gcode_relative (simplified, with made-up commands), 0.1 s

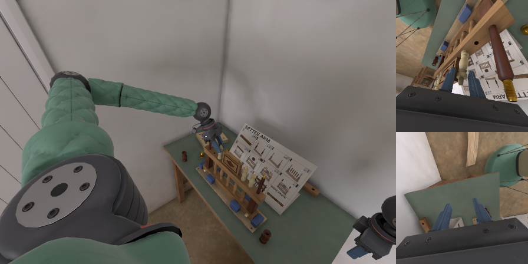R 601 -125 243, 0 0 -100, -99 12 0, 50. L 598 435 270, 15 -51 -85, 95 30 -1, 30. Base. Camera 119 68 835, 53 59 -61, 74 -67 0

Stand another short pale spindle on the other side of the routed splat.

T1 G91 G1 X0.4 Y0.2 Z-0.2
T2 G91 G1 X0.0 Y0.0 Z0.0 A0.0 B0.0 C0.0 S33.2
